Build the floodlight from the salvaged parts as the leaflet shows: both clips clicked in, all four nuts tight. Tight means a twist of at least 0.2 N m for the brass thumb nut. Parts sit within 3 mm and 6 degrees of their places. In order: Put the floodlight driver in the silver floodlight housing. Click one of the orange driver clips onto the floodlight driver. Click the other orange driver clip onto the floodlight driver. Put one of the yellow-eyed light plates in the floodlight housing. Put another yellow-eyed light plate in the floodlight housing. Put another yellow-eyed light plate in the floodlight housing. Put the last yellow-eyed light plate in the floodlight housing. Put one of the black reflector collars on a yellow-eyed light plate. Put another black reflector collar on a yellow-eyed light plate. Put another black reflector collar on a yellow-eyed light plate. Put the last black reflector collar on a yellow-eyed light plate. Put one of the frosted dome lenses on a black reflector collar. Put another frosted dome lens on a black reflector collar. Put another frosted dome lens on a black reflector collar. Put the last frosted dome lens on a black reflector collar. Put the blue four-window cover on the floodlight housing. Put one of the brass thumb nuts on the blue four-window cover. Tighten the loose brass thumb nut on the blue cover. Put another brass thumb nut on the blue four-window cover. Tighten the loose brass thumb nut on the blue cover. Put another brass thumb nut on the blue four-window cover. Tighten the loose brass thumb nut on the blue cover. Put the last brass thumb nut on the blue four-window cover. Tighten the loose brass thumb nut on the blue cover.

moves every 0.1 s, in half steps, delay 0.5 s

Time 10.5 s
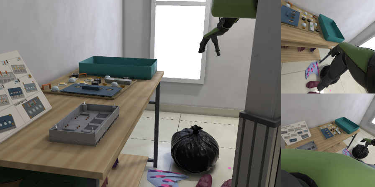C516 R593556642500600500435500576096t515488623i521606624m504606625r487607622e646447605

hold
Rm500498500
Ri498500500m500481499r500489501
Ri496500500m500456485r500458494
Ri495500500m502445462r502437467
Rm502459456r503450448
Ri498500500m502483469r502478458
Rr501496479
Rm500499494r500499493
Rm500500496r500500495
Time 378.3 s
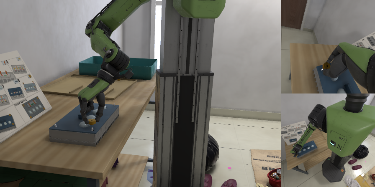C516 R460591481498600499418498443011t516528624i515565625m506545562r490543555e457524564

hold
R502506501500498500500
R502512501501498498500t502508498
R500512500
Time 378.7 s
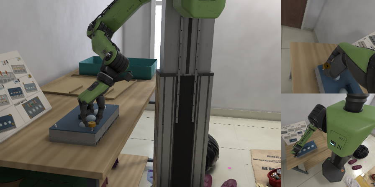C516 R460593481499600499418499443011t514529624i515565625m506545562r490543555e458525564

R501508498
R501506498
R500504500500498500500
hold
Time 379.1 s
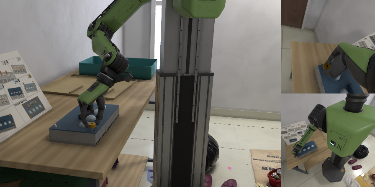C516 R461594481500600499419499442011t514529624i515565625m506545562r490543555e458525564

hold
hold
Rt501504499i501496499m500500501r500500501
Rt500496500i500504500m500500502r500499502
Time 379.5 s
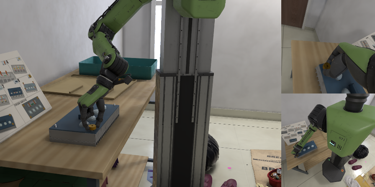C516 R461596481500600500419500441011t515528624i515565625m506545562r490543555e459526564

Rt498495500i501505500m500500503
Rt493497500i507503500r500499502
Rt487502500i512498500m500500502r500500502
Rt485507500i514493500m500500502r500500502
Rt490508500i510492500r500500502
Rt498509500i503492499m500500502
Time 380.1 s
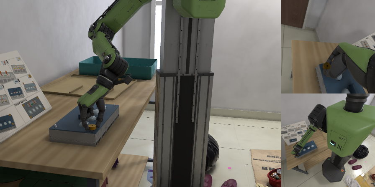C516 R461596481500600500419500441016t515525624i515568625m506545564r490542557e459526564

Rt505510499i496491498
Rt508510499i493490498r500500501
Rt509506500i495494499
hold
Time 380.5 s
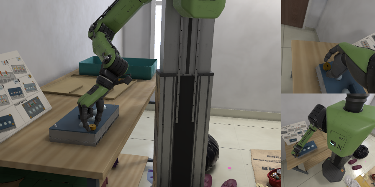C516 R461596481500600500419500441009t499530624i531563625m506545567r490542559e459526564

Rt510505499i496495497
Rt510506498i495495497m500500501
Rt511506498i494495497
Rt511507498i493494498
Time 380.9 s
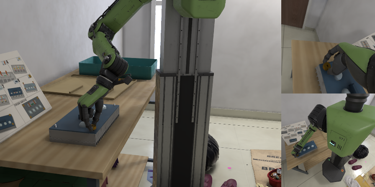C516 R461596481500600500419500441002t501534624i528559625m506545568r490542561e459526564

Rt511508498i494493498
Rt510509497i495492497
Rt509510497i497491497
Rt504499500i497502500
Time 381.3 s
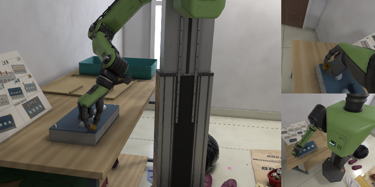C516 R460596481500600500419500441007t505531624i524562625m506545569r490542561e459526564

Rt502496500i499505500
Ri500505500r500500501
Rt496498500i504503500
Rt489501500i510499500
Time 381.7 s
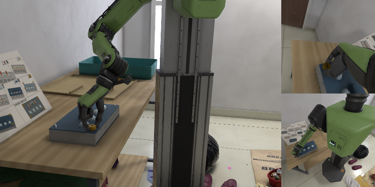C516 R460596481500600500419500441011t513528624i517564625m506545569r490542561e459526564

Rt485505500i514495500
Rt486508500i512493500
Rt494509499i505492499
Rt503510499i498491499
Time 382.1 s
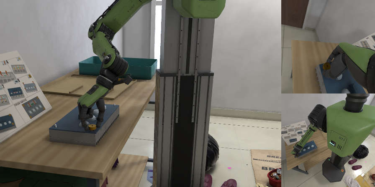C516 R461596481500600500419500441017t514524624i517569625m506545569r490542562e459526564

Rt508511499i494490498
Rt510506500
Ri496494498
Rt510505499i496494498
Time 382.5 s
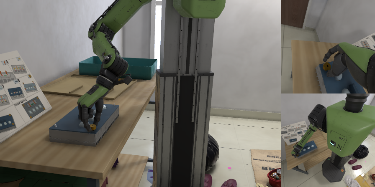C516 R461596481500600500419500441007t498531625i531562625m506545569r490542562e459526564

Rt510505498i495495497
Rt511506498i494495497
Rt511506498i493494497
Rt511508498i493494498
